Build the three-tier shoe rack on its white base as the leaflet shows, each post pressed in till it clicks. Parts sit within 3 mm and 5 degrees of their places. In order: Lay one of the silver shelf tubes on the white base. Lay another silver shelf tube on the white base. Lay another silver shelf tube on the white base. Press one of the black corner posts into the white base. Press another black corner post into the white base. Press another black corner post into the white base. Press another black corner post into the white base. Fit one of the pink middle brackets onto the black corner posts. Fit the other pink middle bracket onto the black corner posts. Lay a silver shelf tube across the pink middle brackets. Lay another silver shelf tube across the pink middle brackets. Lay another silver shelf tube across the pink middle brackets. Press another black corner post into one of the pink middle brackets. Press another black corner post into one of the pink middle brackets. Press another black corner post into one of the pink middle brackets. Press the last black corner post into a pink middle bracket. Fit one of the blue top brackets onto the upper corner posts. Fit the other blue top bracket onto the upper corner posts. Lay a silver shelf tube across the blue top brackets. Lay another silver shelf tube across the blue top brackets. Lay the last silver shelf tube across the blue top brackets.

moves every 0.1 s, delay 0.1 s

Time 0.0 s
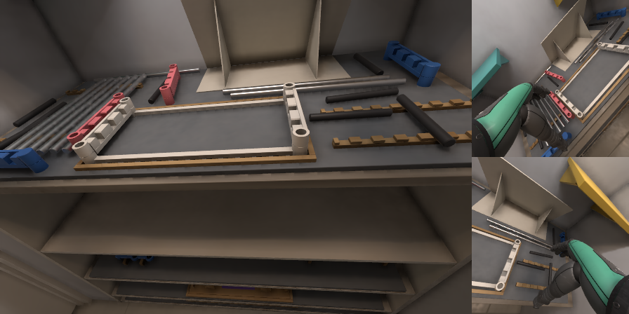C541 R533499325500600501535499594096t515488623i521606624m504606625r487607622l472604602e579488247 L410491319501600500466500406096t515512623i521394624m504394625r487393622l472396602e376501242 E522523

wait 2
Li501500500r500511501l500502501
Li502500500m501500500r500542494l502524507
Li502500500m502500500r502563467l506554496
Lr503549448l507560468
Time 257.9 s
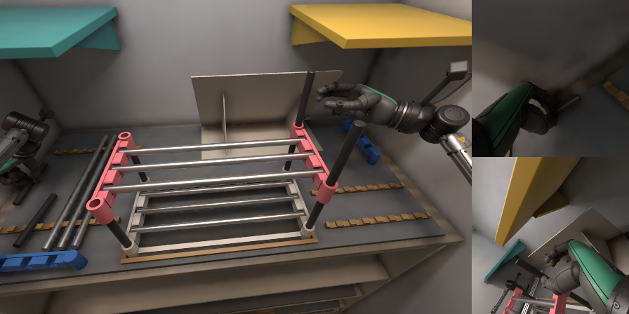C544 R545555357401504487487500599028t515525624i524568626m506568625r490540566l479540559e605578258 L347619346495600499599505513011t515466624i524441625m506441625r490460558l479461553e394564266 E494540

L513467496507507494500
L526472491510510490500r499499499l500499499e474501465
L534479488511512489500
L536482488511513488500
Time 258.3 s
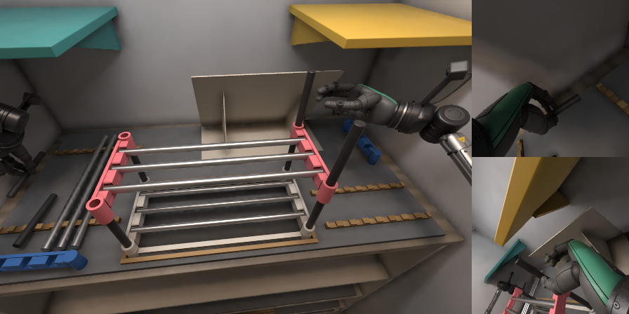C544 R545555357401504487487500599028t515525624i524568626m506568625r490540566l479540559e605578258 L354606344504599511600496503011t515466624i524441625m506440625r490459557l478459551e387564257 E494540

L538485488511513488500r500498499l500499500
L538486489512512488500
L539487489512512488500
L538487490512513488500
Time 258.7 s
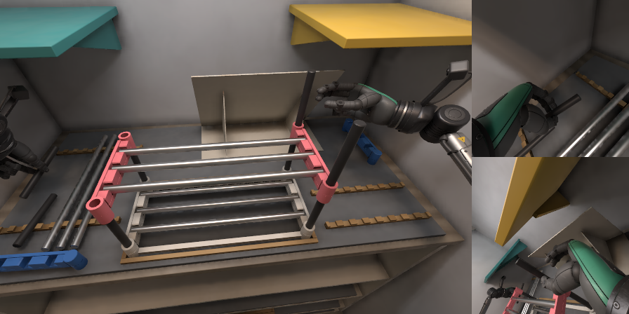C544 R545554357401504487487500599028t515525624i524568626m506568625r490540566l479540559e605578258 L370599340521595525597482484011t515466624i524441625m506440625r490457556l478458551e380565242 E494540

L537486491512513488500
L536485492512513488500
L534484494512513489500e492492474
L532484495513513489500
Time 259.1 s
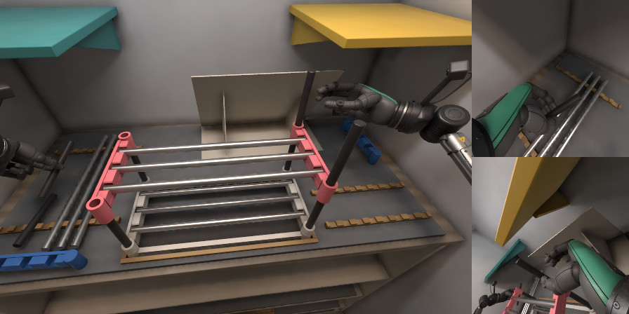C544 R545554357401504487487500599028t515525624i524568626m506568625r490540566l479540559e605578258 L386593338540585535589473463011t515466624i524441625m506440625r490457556l478458551e377563230 E494540

L530483496513513489500
L529481498514513490500
L527480500514512491500
L525479502514512491500
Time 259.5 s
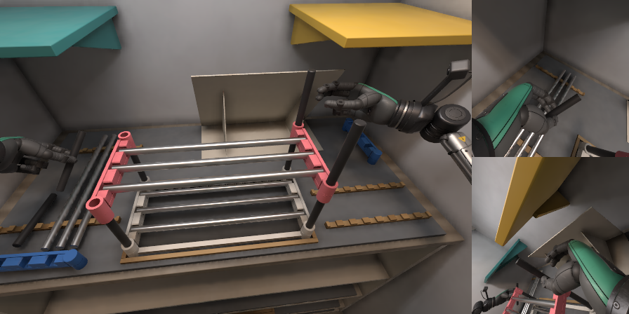C544 R545554356401504487487500599028t515525624i524568626m506568625r490540566l479540559e605578258 L397586337555573540578470446011t515466624i524441625m506440625r490457556l478458551e376562221 E494540

L524478503514512491500
L523476503514512491500
L524475503513512490500
L524473504513512489500
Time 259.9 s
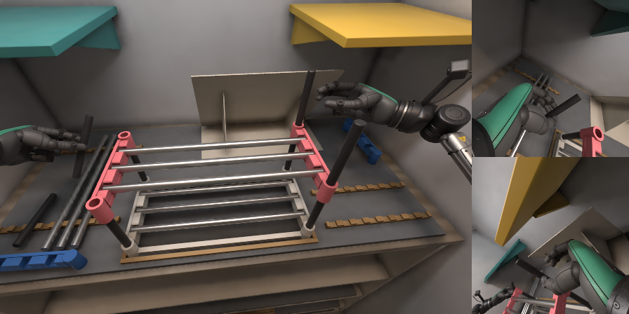C544 R545554356401504487487500599028t515525624i524568626m506568625r490540566l479540559e605578258 L407576338570557543565475428011t515466624i524441625m506440625r490457556l478458551e378567218 E494540

L524471504513512488500
L523469504512512488500
L523468504511512488500
L524467504511512487500
